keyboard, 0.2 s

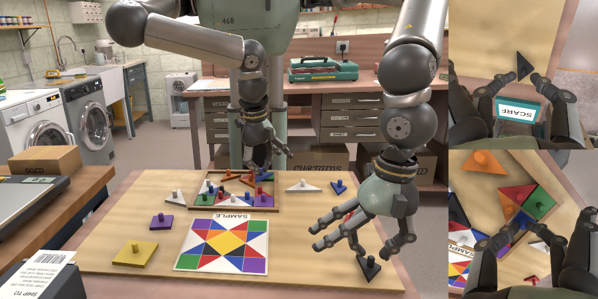R 81 383 831, 9 99 7, 80 -11 59, 9, tips 0 -15 145, 23 93 137, 0 12 147, -23 95 135. L 242 389 475, -11 99 2, 99 11 -14, 22, tips 0 21 145, 23 -102 129, 0 -19 147, -23 -100 131. Base. Camera 1243, -2 36 93, 100 6 0

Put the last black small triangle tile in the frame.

R> f11 x9 L> f8
